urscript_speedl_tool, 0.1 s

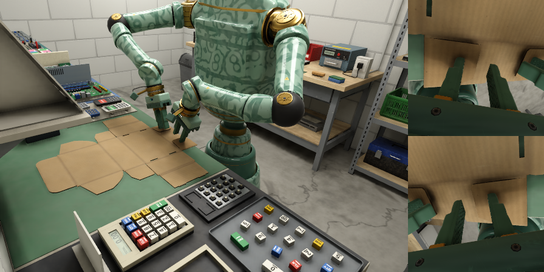R -130 480 965, 24 93 -28, -60 37 71, 32. L -63 480 892, -25 92 29, -59 -38 71, 31. Base. Camera 504, 3 47 88, 100 -5 0

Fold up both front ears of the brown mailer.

speedl(in_tool([0.134, 0.044, -0.136, -0.19, 0.03, -0.01]), a=5) # right
rq_move(180) # right
speedl(in_tool([0.146, -0.047, -0.136, 0.19, -0.01, -0.01]), a=5) # left
rq_move(181) # left
set_base([0.000, 0.000, 0.00])
